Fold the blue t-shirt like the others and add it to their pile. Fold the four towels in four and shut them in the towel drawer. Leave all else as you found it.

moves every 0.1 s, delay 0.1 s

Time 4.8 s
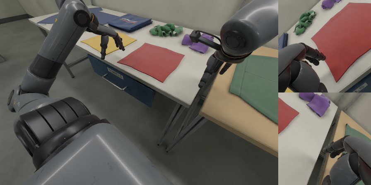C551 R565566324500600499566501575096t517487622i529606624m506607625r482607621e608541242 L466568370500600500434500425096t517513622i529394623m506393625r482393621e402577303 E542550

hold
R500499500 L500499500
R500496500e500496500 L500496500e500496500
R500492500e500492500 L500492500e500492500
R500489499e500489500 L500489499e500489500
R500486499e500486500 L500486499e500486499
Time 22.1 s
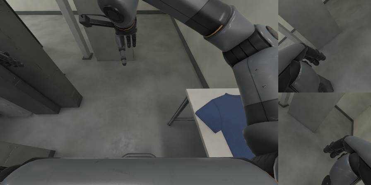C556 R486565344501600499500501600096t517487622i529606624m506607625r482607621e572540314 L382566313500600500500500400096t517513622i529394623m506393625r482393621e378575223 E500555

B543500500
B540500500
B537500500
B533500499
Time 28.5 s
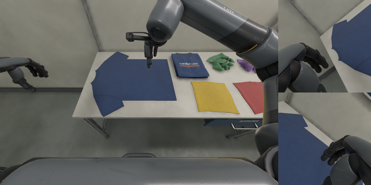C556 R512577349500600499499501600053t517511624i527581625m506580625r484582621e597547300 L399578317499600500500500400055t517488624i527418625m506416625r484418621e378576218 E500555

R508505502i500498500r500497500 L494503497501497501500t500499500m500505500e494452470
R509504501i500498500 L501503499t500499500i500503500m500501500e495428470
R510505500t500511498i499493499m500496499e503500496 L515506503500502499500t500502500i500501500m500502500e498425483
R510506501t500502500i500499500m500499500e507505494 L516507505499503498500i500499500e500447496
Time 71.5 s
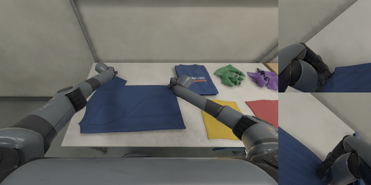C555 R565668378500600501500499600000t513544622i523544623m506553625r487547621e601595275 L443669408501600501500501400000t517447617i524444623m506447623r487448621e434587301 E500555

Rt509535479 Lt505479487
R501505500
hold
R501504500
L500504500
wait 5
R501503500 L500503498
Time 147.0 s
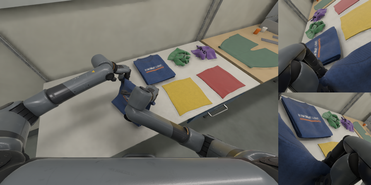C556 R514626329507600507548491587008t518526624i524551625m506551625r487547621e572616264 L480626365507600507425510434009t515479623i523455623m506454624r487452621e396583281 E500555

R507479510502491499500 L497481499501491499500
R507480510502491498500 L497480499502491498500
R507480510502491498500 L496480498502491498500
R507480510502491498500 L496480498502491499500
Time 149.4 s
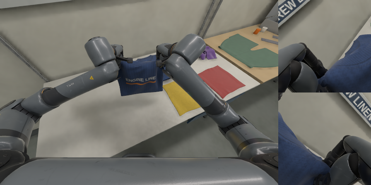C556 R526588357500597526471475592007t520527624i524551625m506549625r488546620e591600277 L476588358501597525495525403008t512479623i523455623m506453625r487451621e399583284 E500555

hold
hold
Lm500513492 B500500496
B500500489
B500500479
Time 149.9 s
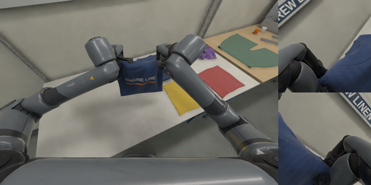C556 R526588357500597526471475593007t520527624i524551625m506549625r488546620e592600277 L476588358501597525495525403008t511478623i523455623m506452625r487451621e400583284 E500555

R502499500 L501500500 B500500469
B500500461
B500500454
L501499499 B500500447
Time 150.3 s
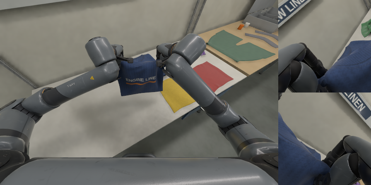C556 R526588357500597526471475593007t520527624i524552625m506550625r488546620e591600277 L476588358500597525495525403008t512478623i523455623m506452625r487451621e400584284 E500555

R501500499 L501499499 B500500440
B500500435
B500500429
L501500500500501501500 B500500425
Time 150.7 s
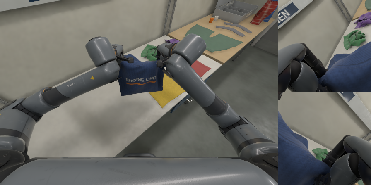C556 R526588357500597526471475593007t519527624i524551625m506550625r488546620e592600277 L476588358500597525495525403008t513478623i523455623m506452625r487451621e400584284 E500555

B500500421
R501499499 B500500419
R501499499 Lt508458483 B500500419
B500500419
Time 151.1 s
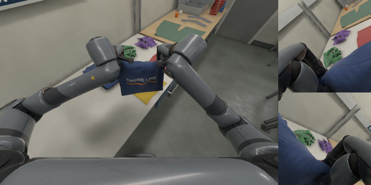C556 R526588357500597526471475592007t518526624i524551625m506550625r487546620e592600277 L477588358500597525494525403008t514478623i523454623m506452625r487451621e400583284 E500555

B500500420
B500500421
B500500423
B500500428
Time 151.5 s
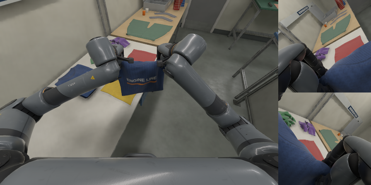C556 R527588357499597526471475592008t517526624i524551625m506550625r487547620e592600277 L477588358500597525494525403008t516478623i523454623m506452625r487451621e400583284 E500555

B500500434
L499499499 B500500441
B500500446
R499499500t506546478 B500500453
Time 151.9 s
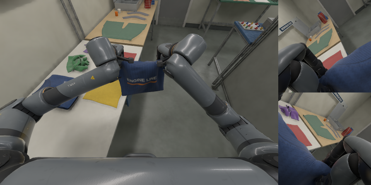C556 R526588357499597526471475592008t516526624i524551625m506550625r487547620e592600277 L476588358500597525494525403008t516478623i523454624m506452625r487452621e400583284 E500555

B500500462
R499500500 L499500500 B500500471
L498500499 B500500480
B500500488
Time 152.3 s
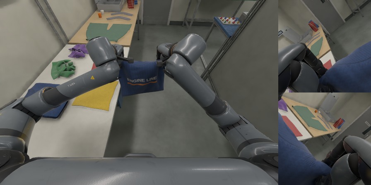C556 R526588357499597526471475592008t515526624i524551625m506550626r487547621e591600277 L476588358500597525494525403008t517478623i523453624m506453625r487452621e399583284 E500555

R498499500 B501500496
L498500500 B506500500
B514500501
R500501502 L500501502500500500500 B522500501
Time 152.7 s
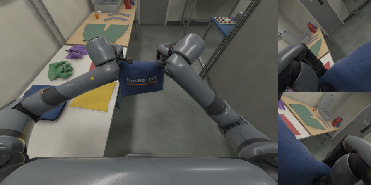C555 R526587358499596526471475592008t515526624i524551625m506550626r487547621e591600279 L476587358500597526494526404008t517478623i523453624m506453625r487452621e399584285 E500555

B530500500
B538500500
B545500500
L499500502 B550500500
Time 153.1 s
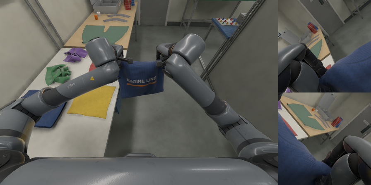C555 R526588357499597526471475592008t515526624i524551625m506550626r487547621e591600278 L476588358500597526494526404008t517478623i523453624m506453625r487452621e399584285 E500555

B555500500
B561500500
B564500500
B566500499
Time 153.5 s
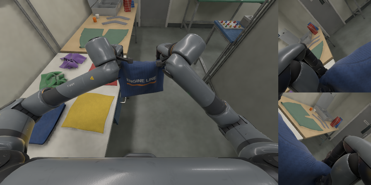C556 R526588357500597526471475592008t515526624i524551625m506550626r487547621e591600278 L476588358500597526494526403008t517478623i523453624m506453625r487452621e399583284 E500555

B568500499
B568500499
B568500500
B567500500
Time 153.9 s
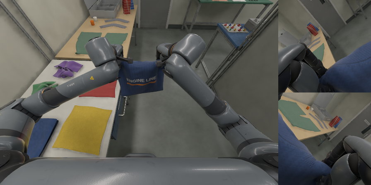C556 R526588357500597526471475592008t515526624i524551625m506550626r487547621e591600278 L476588358500597526494526403008t517478623i523453624m506453625r487452621e399583284 E500555

B564500500
B560500500
B556500500
B551500500
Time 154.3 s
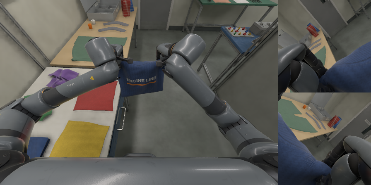C556 R526588357500597526471475592008t515526624i524551625m506550626r487547621e591600277 L476588358500597525494525403008t517478623i523453624m506453625r487452621e399583284 E500555

L500499498 B545500500
B538500500
B531500500
B523500499
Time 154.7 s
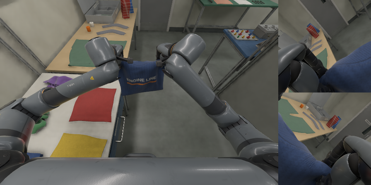C556 R526588357500597526471475593008t515526624i524551625m506550626r487547621e591600277 L476588357500597525494525403008t517478623i523453624m506453625r487452621e399583283 E500555

B515500499
hold
B501500503
B500500509
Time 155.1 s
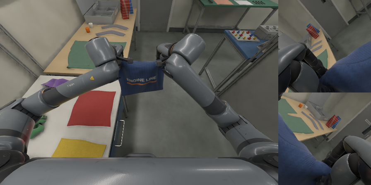C556 R526588357499597526471475592008t515526624i524551625m506550626r487547621e591600277 L476588358500597525494525403008t517478623i523453624m506453625r487452621e399583284 E500555

B500500517
B500500525
B500500531
L498500500 B500500538
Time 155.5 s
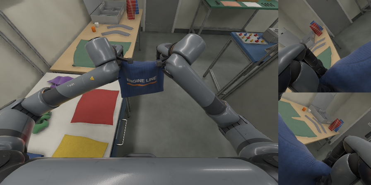C556 R526588357499597526471475592008t516526624i524551625m506550626r487547621e591600277 L476588358500597525494525403008t517478623i523453624m506453625r487452621e399583284 E500555

R499499499 B500500544
R499499499 B500500550
B499500555
R499500500 L499500500 B500500560
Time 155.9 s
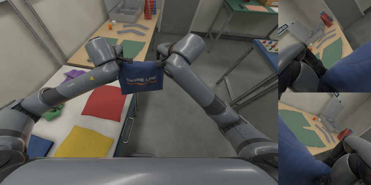C556 R526588357499597526471475592008t516526624i524551625m506550626r487547621e591600278 L476588358500597526494526403008t516478623i523453624m506452625r487452621e399583284 E500555

B500500565
R499499500500499500500 L499499500500499499500 B500500569
B500500573
L499499499500500500500 B500500576
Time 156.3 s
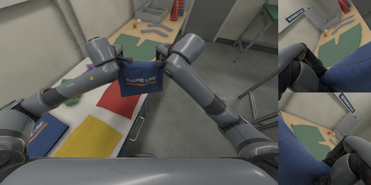C556 R525588357499597526471475592007t517526624i524551625m506550625r487547620e591600278 L476588358500597525495525403008t515478623i523454624m506452625r487452621e399584284 E500555

B500500580
B500500582
B500500584
B500500584
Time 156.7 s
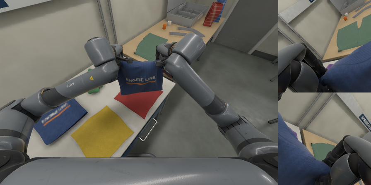C556 R525588357499597526471475592007t518527624i524551625m506550625r487547620e591600278 L475588358500597525495525403008t514478623i523454624m506452625r487451621e399583284 E500555

B500500585
B500500584
B500500584
B500500581
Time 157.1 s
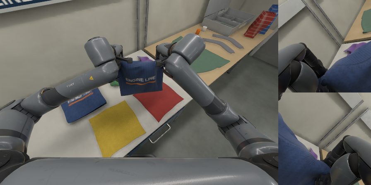C556 R525588357499597526471475592007t519527624i524551625m506550625r488546620e591600278 L475588358500597525495525403008t513477623i523454623m506452625r487451621e399584284 E500555

B500500579
B500500576
Rt504546478i498472485 B500500574
B500500570
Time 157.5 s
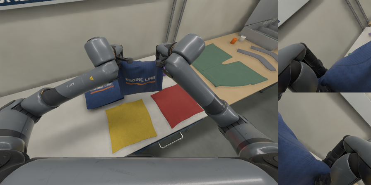C556 R525588357499597526471475592007t519527624i524551625m506550625r488546620e591600278 L475588358500597525495525403008t512477623i523454623m506452625r487451621e399584284 E500555

B500500564
B500500558
B500500554
B500500548
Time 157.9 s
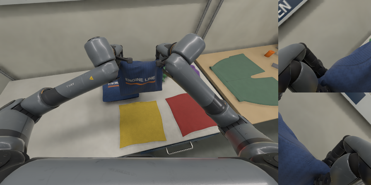C556 R525588357499597526471475592007t520527624i524551625m506550625r488545620e591600278 L476588358500597525495525403008t511477623i523454623m506452625r487451622e399584284 E500555

R501500499 B500500541
L501500499 B500500534
B500500528
R502499500 B500500521
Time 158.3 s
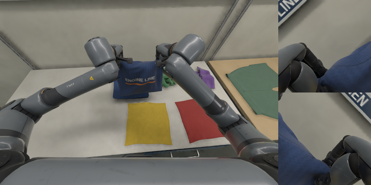C556 R526588357499597526471475592007t520527624i524551625m506549625r488545620e591600278 L476588357500597525495525403008t511477622i523454623m506452625r487451622e399584284 E500555

L501499500 B500500514
R502500499 B500500507
L501500500
hold
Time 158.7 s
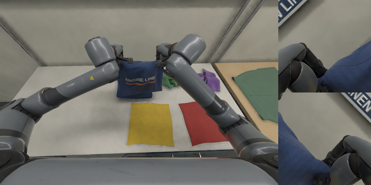C556 R526588357499597526471475592007t520527624i524551625m506549625r488545620e592600277 L476588358500597525495525403008t511477622i523454623m506452625r487451622e400584284 E500555

Rm500486492
R500499500
hold
hold
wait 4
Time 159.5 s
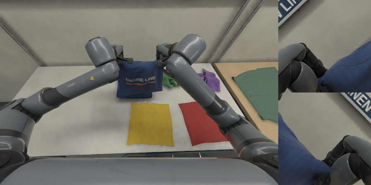C556 R526588357499597526471475592007t520527624i524551625m506549625r488545620e591600277 L476588358500597525495525403008t511477622i523454623m506452625r487451622e400584284 E500555

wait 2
R498498500 L498498500
R496497501 L496497501
R493495502 L493495501
R490494502 L491494502
R488493502 L489493502
